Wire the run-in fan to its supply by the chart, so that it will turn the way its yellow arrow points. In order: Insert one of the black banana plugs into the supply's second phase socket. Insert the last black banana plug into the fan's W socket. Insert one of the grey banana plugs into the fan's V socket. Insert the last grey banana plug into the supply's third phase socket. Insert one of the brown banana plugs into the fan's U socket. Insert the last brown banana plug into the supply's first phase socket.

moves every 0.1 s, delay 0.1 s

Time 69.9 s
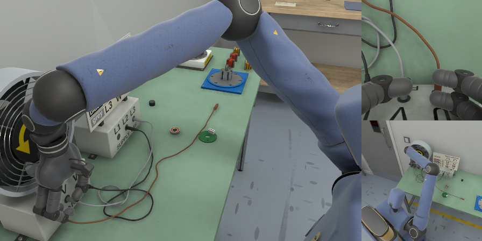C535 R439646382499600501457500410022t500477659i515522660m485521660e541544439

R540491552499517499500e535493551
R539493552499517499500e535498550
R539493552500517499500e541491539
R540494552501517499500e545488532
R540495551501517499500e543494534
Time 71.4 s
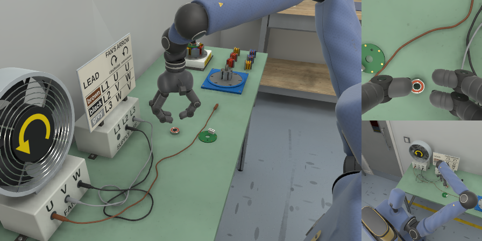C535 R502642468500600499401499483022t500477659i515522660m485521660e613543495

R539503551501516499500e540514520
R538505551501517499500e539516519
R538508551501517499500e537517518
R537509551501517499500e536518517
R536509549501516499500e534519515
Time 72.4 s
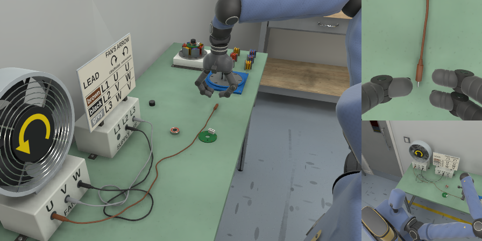C535 R537650516500600499407500536022t500477659i515522660m485521660e648559510

Re502503502
R500499500501500500500
hold
hold
hold
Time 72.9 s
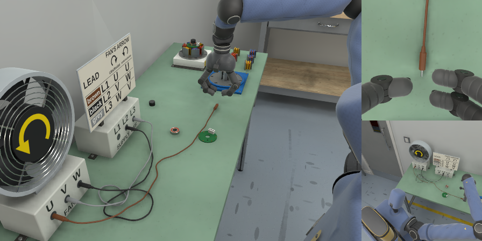C535 R539651519500600500408500538022t500477659i515522660m485521660e649560511

hold
R499498498
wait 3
R497509491
R494520483
R493525482e493509508
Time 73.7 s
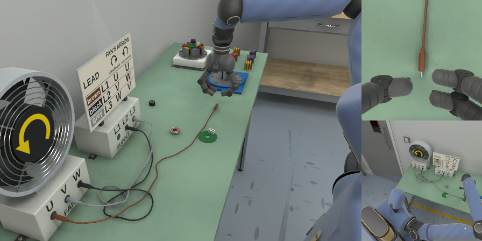C535 R538653516500600500408500538022t500477659i515522660m485521660e647561512

R494522486e495508507
R497517492
R500512496
R501506498
hold
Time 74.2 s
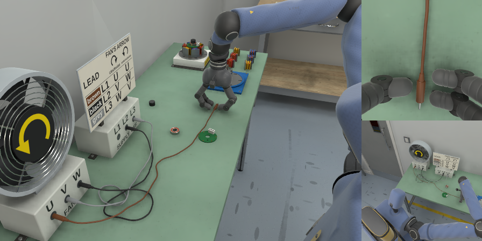C535 R536664512500600500408500538022t500477659i515522660m485521660e645564514

hold
Rt500504500i500496500m500496500
Rt500505500i500495500m500495500
Ri500495500m500495500
Rt500504500i500495500m500495500
Ri500495500m500495500
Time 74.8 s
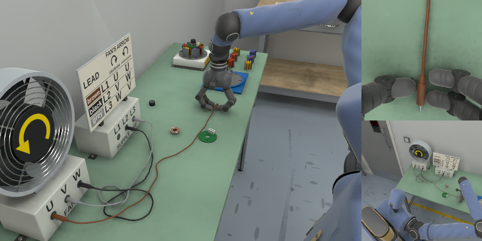C535 R536664512500600500408500538013t500482659i515517660m485516660e645564514

Rt500503500i500495500m500495500
Rt500504500i500495500m500495500
Rt500499500i500495500m500500499
R500499499t500504497i500496498m500496498
Rt500514491i500488493m500487493
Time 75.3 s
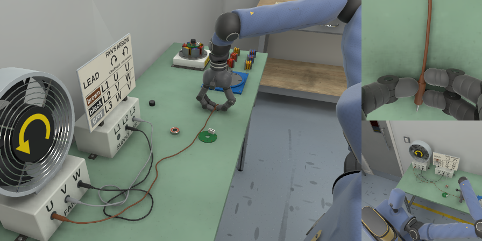C535 R536664512500600500408500538006t500483659i515511661m485513660e645564514

Rt500523485i500483488m500481489
Rt500523484i500481487m500480487
Rm500480488
Rt500522484i500481488
Rm500479488
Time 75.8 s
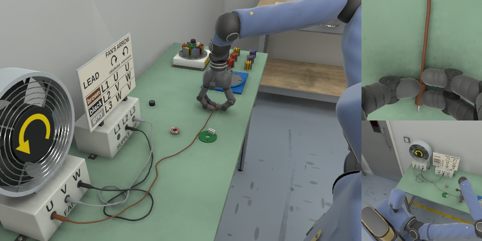C535 R536664512500600500408500538001t500486658i515509659m485511660e645564514

Rt500523484
hold
R500497499
R500487498
R498475496500498500500
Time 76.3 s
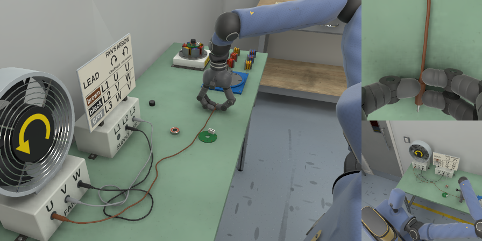C535 R536662512500600500408500538001t500487658i515509659m485511660e645564514

R489465485500491500500e490480486
R478460474500484500500e480472480
R470460465501477500500e472470478
R466464461501473500500e468473478
R463471457500470500500e464476479
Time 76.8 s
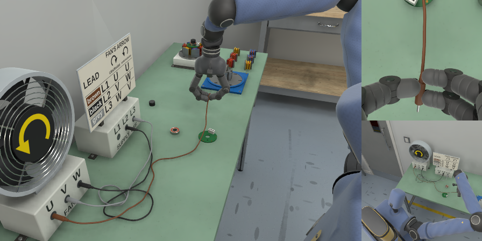C535 R524643499500600501400500507001t500487658i515509659m485511660e635549503

R461479454500469500500e462479479
R459487453500468500500e460482480
R458493452499467500500e459486481
R458498452499466500500e459489482
R459502452500467501500e459492481
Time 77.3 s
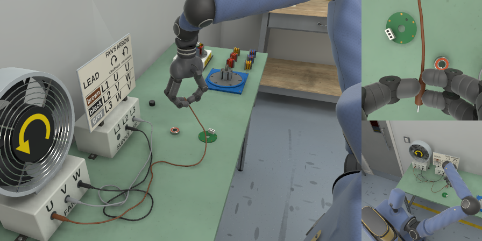C535 R502637474501600501414501449001t500487658i515509659m485511660e612539490

R459506452500467501500e458495482
R460511453499467501500e457498482
R461517456499469501500e458501485
R465521461499473501500e460505488
R471522468499478501500e465507491
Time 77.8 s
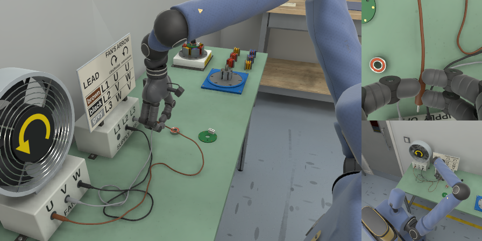C535 R482645450501600501456501410001t500487658i515509659m485511660e589536479

R476520475500483501500
R482516486500490501500
R486513496500496501500
R493507501
R498502500499500501500
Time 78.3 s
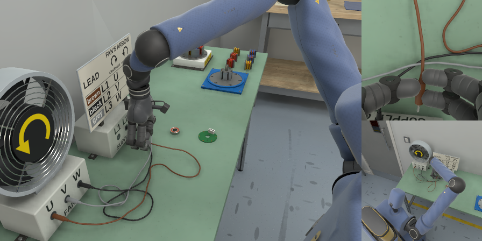C535 R473653444501600501472501404001t500487658i515509659m485511660e578539476

hold
hold
R490498503
R480498506
R477499507
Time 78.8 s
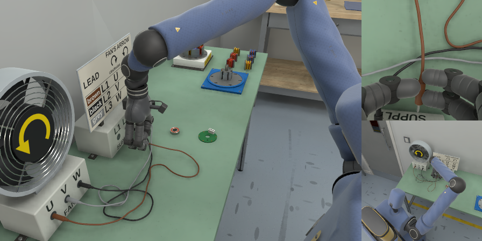C535 R468653445500600500472500404001t500487658i515509659m485511660e575541476

R481500506e483502490
R486499505e487501491
R490498502501500500500e490502495
R492499502
R493499502
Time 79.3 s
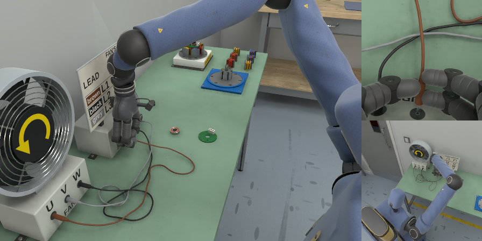C535 R461653448501600500472500404001t500487658i515509659m485511660e569541472

hold
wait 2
R499498499
R497498500
R494499501
R492499502
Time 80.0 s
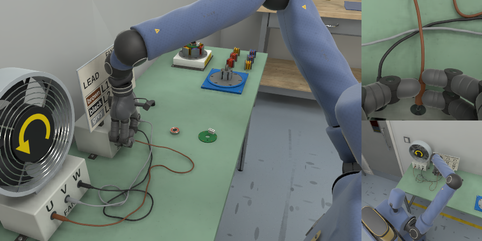C535 R460653449501600500472500404001t500487658i515509659m485511660e568542471

R492498502
R492498502
R492499502
hold
R495499501
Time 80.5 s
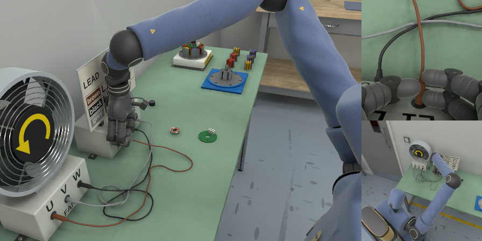C535 R458653449501600500472500404001t500487658i515509660m485511661e566542471

hold
hold
hold
R497499500t500521485i500483489m500481488
R499499500t500509493i500494495m500492494
R500499499t500496498i500507499m500505498
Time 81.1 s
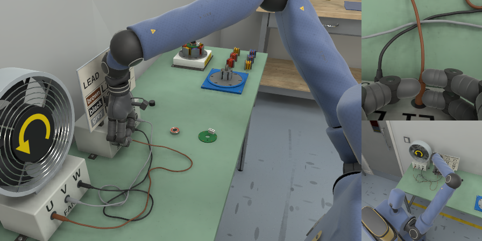C535 R458653449500600500472500404001t500487658i515509660m485511661e567542471

Rt500490501i500512501m500510500
R499498499t500489502i500513502m500510500
Ri500508502
Ri500502500m500502500
hold
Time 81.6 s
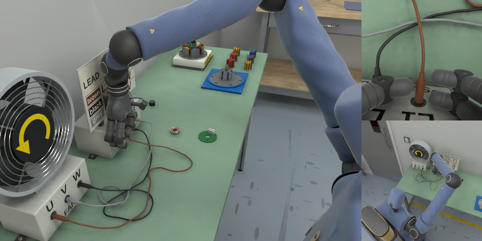C535 R457653449501600500472501404022t500477658i515522660m485522660e566542470

Rt500497501
hold
R502498500t500493501i500504500m500504500
R504488499t500483502i500512500m500512500
R507476498t500479503i500513502m500513502
